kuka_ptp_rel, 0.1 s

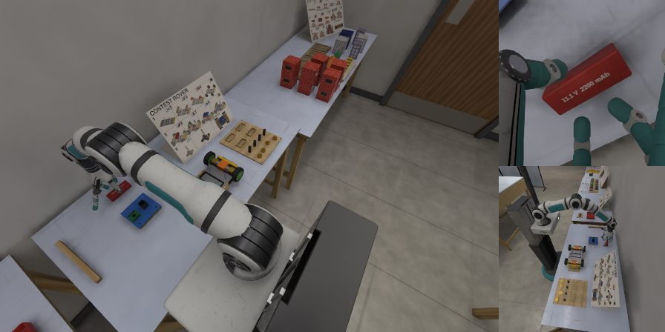R joints -5 67 58 0 56 6, 750 57 912, -2 0 -100, 100 -3 -2, 54, tips 0 -35 147, 109 -35 133, 21 28 146, -21 28 147, -110 -35 132. Torso joints 799. Base. Camera -15 126 1735, 32 -49 -81, -83 -55 0

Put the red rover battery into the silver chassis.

PTP_REL {A1 -0.01, A2 0.36, A3 -0.66, A4 0.00, A5 0.30, A6 0.01}
GRIP(53.8)
